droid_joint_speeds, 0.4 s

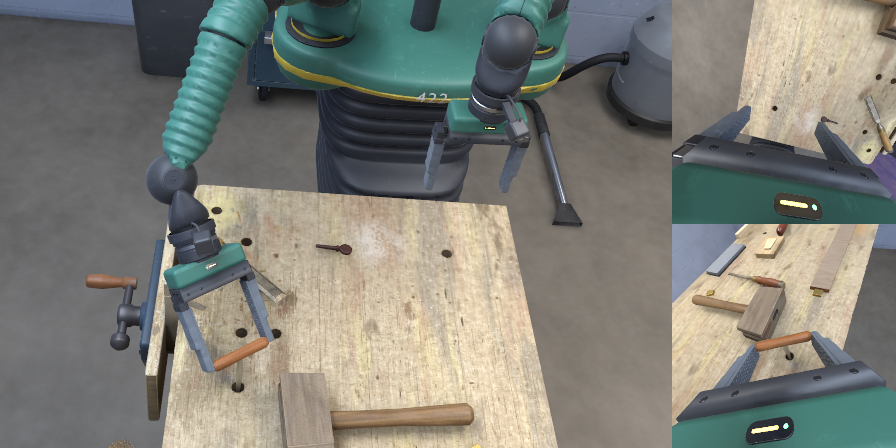R joints 28 59 2 73 62 41 74, 699 -344 88, 59 38 -71, 53 -85 0, 89. L joints -23 24 3 92 -1 64 26, 474 8 226, 0 0 -100, 0 -100 0, 110. Torso joints 694. Camera 1463 -377 1158, -68 13 -72, 7 99 12

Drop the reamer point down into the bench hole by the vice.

[0.05, 0.29, 0.09, -0.12, 0.08, -0.12, -0.21, 0.35, 0.00, -0.01, 0.00, 0.01, 0.00, 0.00, 0.00, 0.00, 0.000]
